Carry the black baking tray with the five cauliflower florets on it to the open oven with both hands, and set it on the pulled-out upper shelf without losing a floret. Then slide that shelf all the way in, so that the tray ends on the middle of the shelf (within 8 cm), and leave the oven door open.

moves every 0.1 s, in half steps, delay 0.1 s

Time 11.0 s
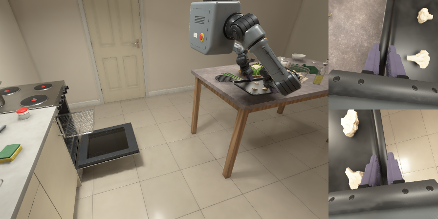C531 R699638538558580516525501403019e646583445 L682638601558580514526498403019e612560662

R429488485 L431488481
R438490486 L441490484
R454492490 L454494486
R468494495 L470496491
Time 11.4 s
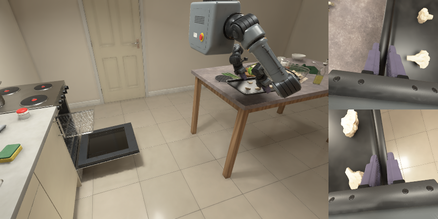C531 R682635534558580516525501403019e642582438 L665635597558580515526499403019e606565662

R484496499 L486498495
Le506504492
hold
hold
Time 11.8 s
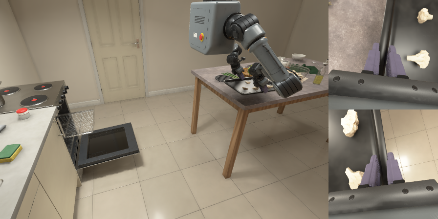C531 R679634533558580516525501403019e642581437 L663634596558580514526499403019e606566662

hold
B498501497
B496501490
R498500502 B492501483
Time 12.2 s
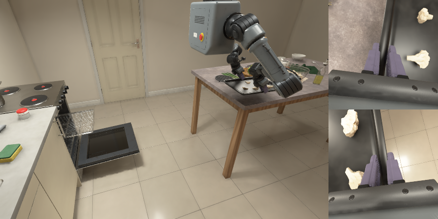C531 R679634533558580516525501403019e641581437 L663634596558580514526499403019e606566662

B489502476
B486503470
B483503464
B481503458
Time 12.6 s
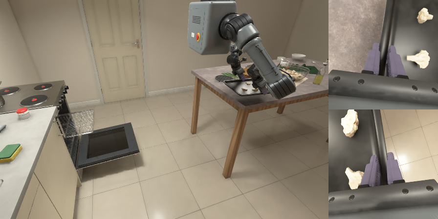C531 R673634524559580511516501401019e624581430 L662634588559580509517499402019e612566657

B478504452
B475505446
B473505441
B471506436
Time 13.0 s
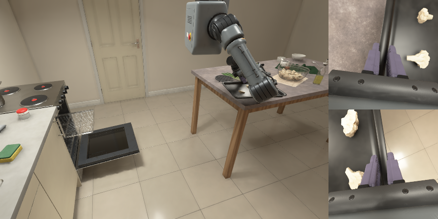C531 R661634510560580503503501400019e603581424 L659634575560580501504499400019e618566651

B470506432
B468507429
B466507426
B465507423
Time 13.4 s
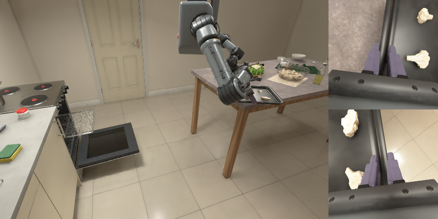C531 R636634489559580489480501402019e554581420 L649634553559580487481499402019e628566635

B464508420
B463508419
B463508418
B463508418
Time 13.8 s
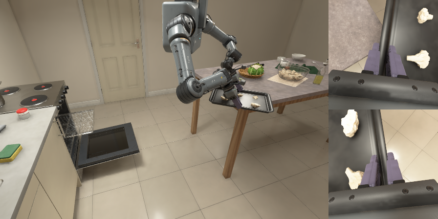C531 R605634475555580475456501410019e508581428 L634634534554580473457499410019e634566618

B463508418
B463508419
L500502502502502498500 B463508420
B464508422
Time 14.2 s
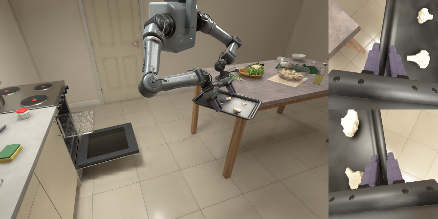C531 R571634468547580462435501424019e466581447 L613634518545580460436499424019e635566600

B466508424
B468507427
B469506431
B470506435
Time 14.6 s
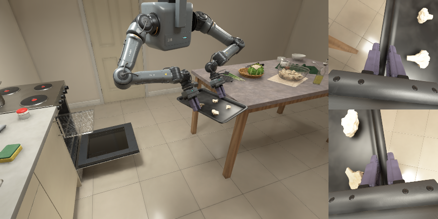C531 R540634470536580452419501441019e433581473 L592634509535580451420499441019e632566584

B472506439
B475505444
B477504449
L500500498 B479504455
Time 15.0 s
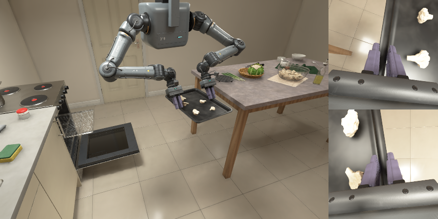C531 R515634477527580446410501457019e412581498 L574634505525580446410499456019e627566572

B482503461
B485502467
B488502474
B491502481
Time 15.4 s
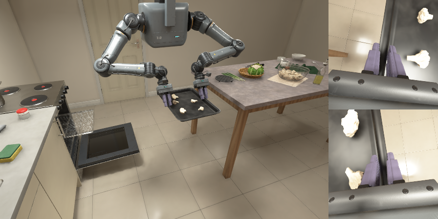C531 R501634484521580443405501468019e401581515 L562634505519580443406498467019e623566565

B494501487
B498500494
B500499496
B500497493
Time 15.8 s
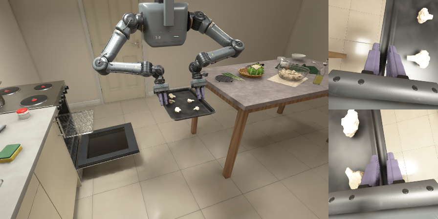C531 R497634486519580443404501471019e399581519 L559634505517580442405498470019e622566564

B498493486
B498490479
B497487472
B497485465
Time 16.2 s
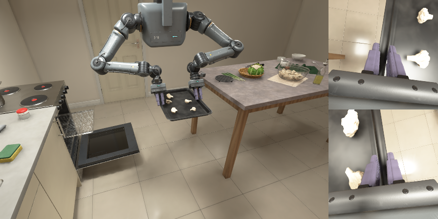C531 R488634485516580442403501476019e390581525 L551634502514580442403499475019e616566556

B496482459
B495479453
B495477448
B494475443
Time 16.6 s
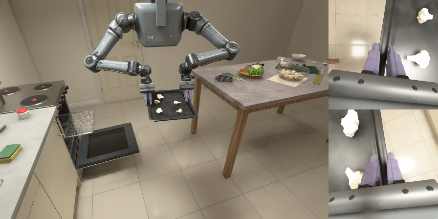C531 R469634486509580440401501487019e377581535 L533634495507580440401499486019e605566543

B493473439
B493470434
B493469430
B492468426
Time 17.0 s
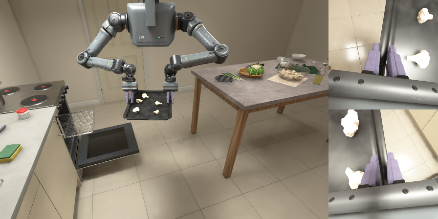C531 R437634494498580440400502506019e356581559 L502634490496580440400499505019e581566524

B491466423
B491465421
B491464420
B491464418
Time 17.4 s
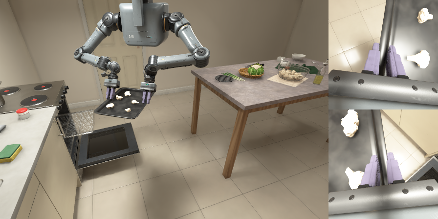C531 R399634510484580442404501529019e337581593 L462634492482580443404499528019e547566506

B491464417
B491464417
B490464418
B491464419
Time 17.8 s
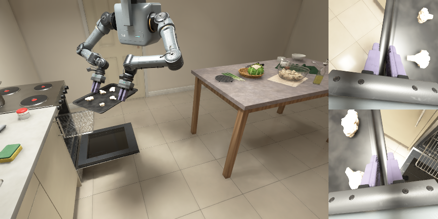C531 R361634542468580449416502555019e324581644 L415634506466580450416499555019e496566495

B491465421
B491466423
B492467426
B493468429
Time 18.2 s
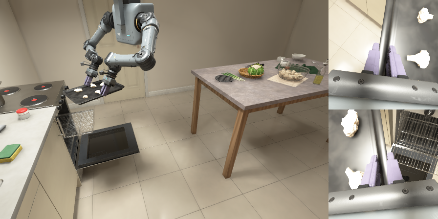C531 R336634577456580458432502574019e325581684 L381634529455580460432499573019e457566498

B493470432
B493472436
B494474441
B495476447
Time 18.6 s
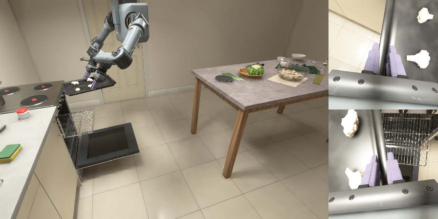C531 R323634610449580468449502586019e333581716 L356634554448580470448499586019e426566508

B495479452
B495481458
B496484464
B498487470
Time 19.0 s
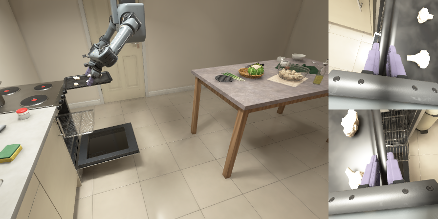C531 R318634634445580476462501592019e342581737 L343634574444580478461499592019e406566518

B498490476
B499492483
B499495490
hold
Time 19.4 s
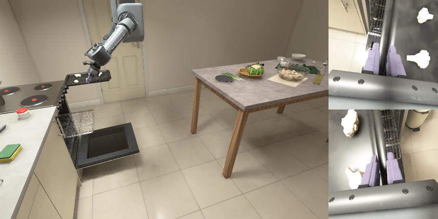C531 R317634646443580480468501595019e347581745 L338634584443580482467499594019e398566523

hold
hold
hold
hold
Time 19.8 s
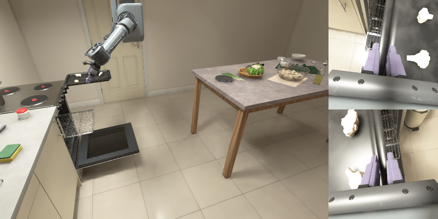C531 R317634646443580480468501595019e347581745 L338634584443580482467499595019e398566523

hold
R500500500500500500500 L500500500500500500500
R500502500 L500502500
R500506500e500510496 L498508498e498510502
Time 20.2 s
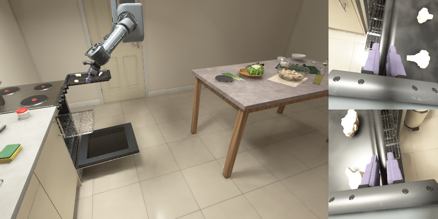C531 R316634646444580479468503595019e347580745 L338634584443580482467498594018e399565522

R500514498e504524496 L498516498e498522506
R500522498e504530496 L500522498e498530506
R500528500e502534496 L500530500e498536506
R500534500e502542496 L498536500e498542506
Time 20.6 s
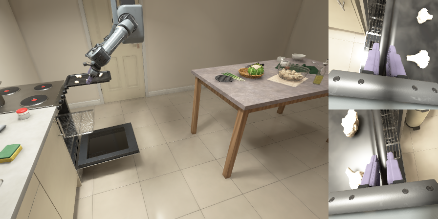C531 R317638646444580479468503595018e347585746 L338638584443580482467498594018e399570522

R500540498e500544494 L500542498e498544504
R502546498e492538494 L500548498e498542502
R500550500e486532493 L500552500e498540500
R500546500e492536494 L498548500e498542502
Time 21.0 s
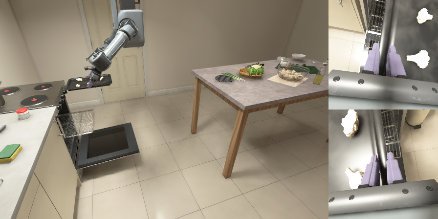C531 R317646646444580479468503595018e346591745 L338646584443580482467497594018e398576522

R500540498e500544496 L500542500e498544504
R502538498e504546496 L500540498e498546504
R500538498e502546496 L500542498e498546504
R500540500e500544494 L498542500e498546504
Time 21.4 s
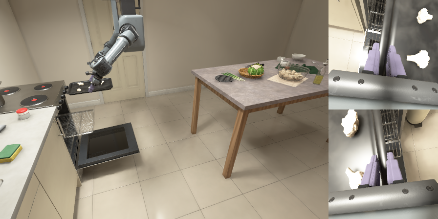C531 R316657646444580479468503595018e344601745 L338657584443580482467497594018e398586521

R500538500e502546496 L498540500e500548506
R500538500e502546496 L500540500e500548506
R502538498e504548496 L500540498e498548506
R500540498e500546496 L500542498e498546504
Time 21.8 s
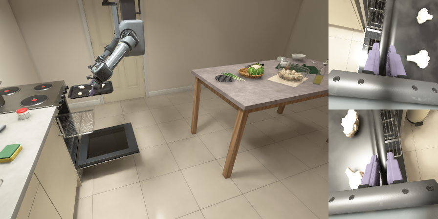C531 R316665646444580479468503595018e344607745 L338665584443580482467497594018e398593521

R500540498e502546496 L500542498e498548506
R500540500e500544496 L498544500e498546504
R500540500e500544496 L500542500e498546504
R500538498e502546496 L500540498e500548506
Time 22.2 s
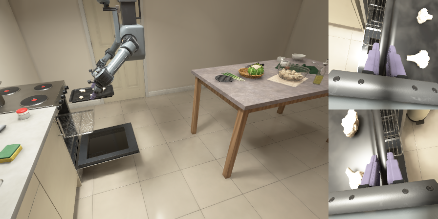C531 R316675646444580479468503595018e344618745 L338675584443580483467497594018e398604521

R500538500e504548496 L500540500e500550506
R502540500e500546496 L500542500e498548504
R500540500e502546496 L498542500e498548506
R500538498e506548496 L498540498e500548506
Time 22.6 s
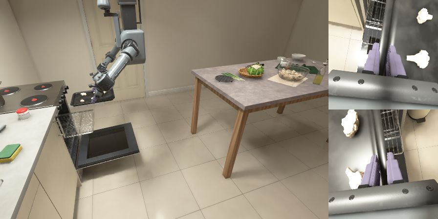C531 R316684646444580479468503595018e344627745 L338684584443580482467497594018e398613521

R500540498e500544494 L500542498e498546504
R502538498e502546494 L500540500e498548506
R500538500e502544496 L498540500e498548506
R500538500e504546496 L500540500e498548506
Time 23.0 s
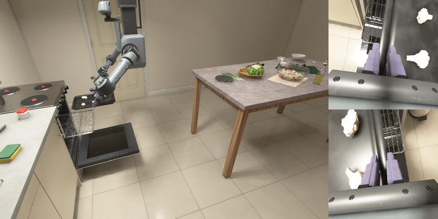C531 R316693646444580479468503595018e344636745 L338693584443580482467497594018e398622521

R500538500e502546494 L500540500e498548506
R500538498e504548494 L500540498e500548506
R500540498e500544494 L498542498e500546504
R500540500e502544496 L498542500e498546506
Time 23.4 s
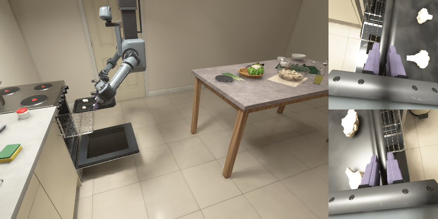C531 R316702646444580479468503595018e344645745 L338702584443580482467497594018e398631521

R500538500e502546496 L498540500e498546506
R500540500e500544494 L500542500e498546504
R500540498e500546494 L500542498e498546504
R500538498e504548496 L500540498e498548506
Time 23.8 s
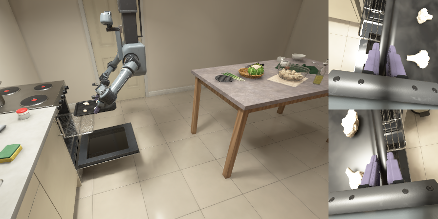C531 R316710646444580479468503595018e344652745 L338710584443580482467497594018e398638521

R500538500e506548496 L500540500e500550506
R500534500e510552496 L500536500e500552508
R500528500e520560497 L498530500e500556510
R500520500e516548497 L498524500e500544508
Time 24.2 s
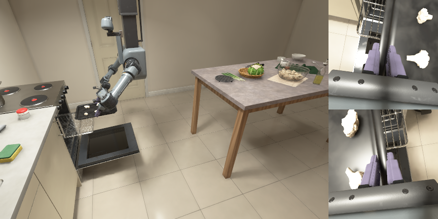C531 R316719646444580478468503595018e346665746 L338719584443580482467497594018e399650522

R502514498e506526494 L500516498e498526506
R500506498e500510494 L500508498e496512506
hold
hold
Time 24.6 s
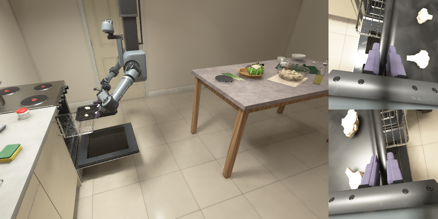C531 R317722646444580479468503595018e347668745 L338721584443580482467497594018e399653522

hold
hold
R484504493 L484506493
R466508487 L464510487
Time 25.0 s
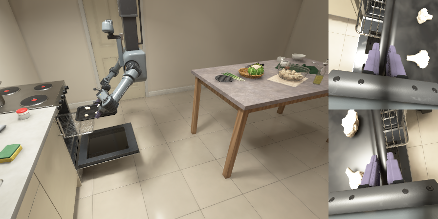C531 R316722646444580479468503595018e347668745 L337722584443580483467497594018e398652522

R445512478 L445514478
R431516471 L431518471
R421518469 L421520469
R415518469 L415520469
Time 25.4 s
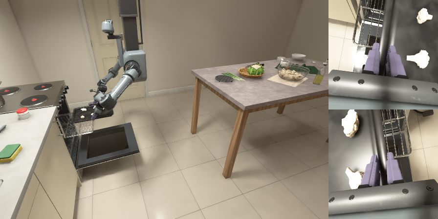C531 R303725641444580479468503595018e343669739 L324725579443580483468497595018e394646521

R411518469 L411520469
R411518469 L411522467
R411518469 L413522467
R411520467 L415522467
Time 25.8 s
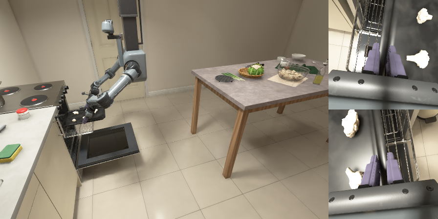C531 R287729635444580479468503595018e338668731 L307729573443580483468497595018e389645524

R415518469 L417520469
R419516473 L419518471
R427514475 L427514473
R435512478 L437512476e463498537
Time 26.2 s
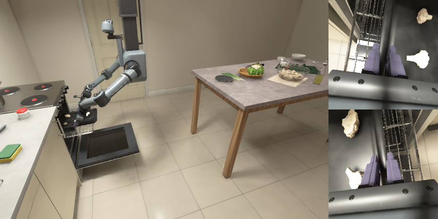C531 R266734628444580478468503595018e331666716 L287735566443580484468497595018e380646532

R445510482504500502500 L447512480
R452510486 L455512482
R468514491 L470514489
R484516495 L486518493
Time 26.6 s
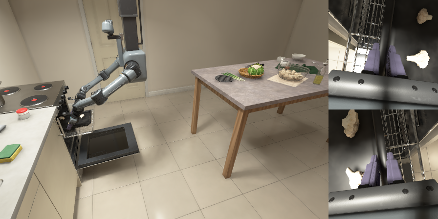C531 R255737624444580478468503595018e329665707 L275737562443580483468497595018e374646539

R494518500 L498520498
R500516502 L502518498
R500510502 L500510498496500500500
hold
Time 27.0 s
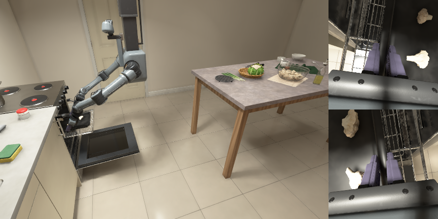C531 R254741623443580478468503595018e329665706 L274741562442580483468497595018e374648541

hold
hold
R504506502504500500520 L504508500496500500520
hold
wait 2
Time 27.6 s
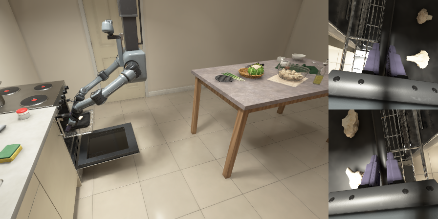C531 R253741623443580478468503595021e329665706 L274741561442580483468497595018e374648541

hold
hold
hold
hold
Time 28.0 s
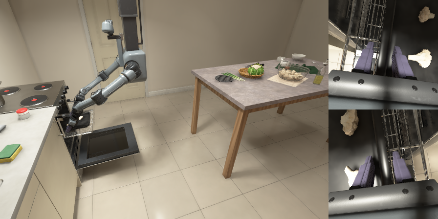C531 R254742623443580479468502595038e329665705 L274742561442580482468498595038e373648541

R500496502 L504498500
R512484506 L514486505
R526470511 L526470509
R544458514 L540456514
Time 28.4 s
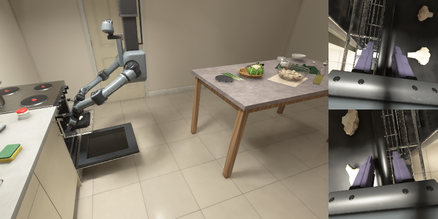C531 R256738625443580480468501595038e329665709 L277738563442580482468498595038e375647538

R557452518500500502462e516508555 L553452516
R573462521500496504500 L567460519500500498500
R589480525498494506500 L575474519
R597490530498492508500 L579484519500500496500
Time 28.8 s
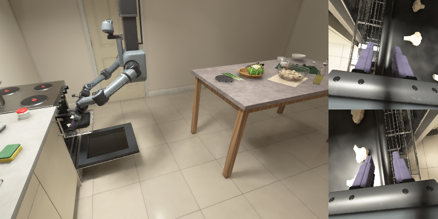C531 R269730628442578478466501594038e332666719 L289730566443580482468499595038e380644530

R599492530498492510500 L581488519498500496500
R597494528498492510500 L579490519
R595494526498492508500 L579490517500500498500
R595494524498492508500 L577490517
